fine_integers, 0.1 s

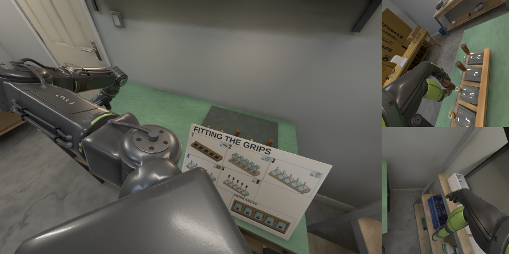R 504 -190 506, 0 0 -100, 100 0 0, 96, tips 15 -12 123, 21 106 124, 4 106 125, -13 107 122, -28 104 102. L -123 698 167, -9 -4 -99, 99 -10 -9, 11, tips 14 -33 125, 24 -61 126, 6 -56 124, -10 -43 56, -22 -42 51. Base. Head 66 46. Camera 52 75 615, 28 63 -72, 91 -41 0
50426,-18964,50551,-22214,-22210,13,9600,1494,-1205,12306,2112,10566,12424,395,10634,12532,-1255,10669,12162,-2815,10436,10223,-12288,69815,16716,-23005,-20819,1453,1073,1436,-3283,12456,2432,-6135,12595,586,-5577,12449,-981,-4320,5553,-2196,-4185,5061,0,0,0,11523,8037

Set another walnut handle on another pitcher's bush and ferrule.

50512,-18887,50525,-22210,-22207,22,9600,1492,-1200,12307,2113,10562,12425,393,10631,12533,-1256,10666,12164,-2816,10434,10224,-11887,69886,15884,-22741,-20405,2736,7,1735,-4809,12012,2148,-4706,12099,590,-5379,12355,-992,-4344,5541,-2146,-4141,5097,8,4,1,11504,8034
